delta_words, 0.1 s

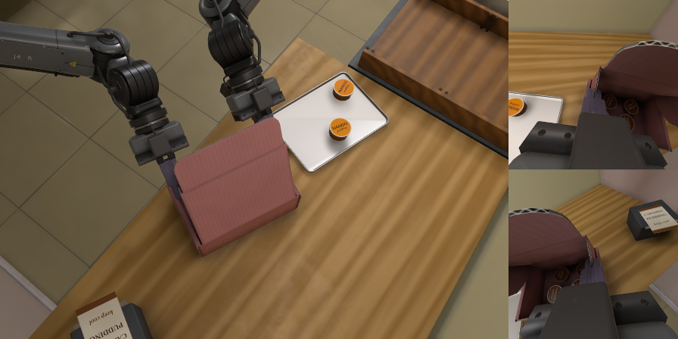R -122 764 296, 36 58 -73, -91 3 -42, 2. L 57 763 391, 41 57 -71, -85 -3 -52, 2. Base. Camera 1721, 2 91 41, 100 -2 0

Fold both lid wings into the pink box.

R left 3 down 15 away 10 tipnear 7 cw 2 tipright 5 close 2 L left 6 down 16 away 9 tipnear 8 ccw 2 tipright 3 close 2 B500500500
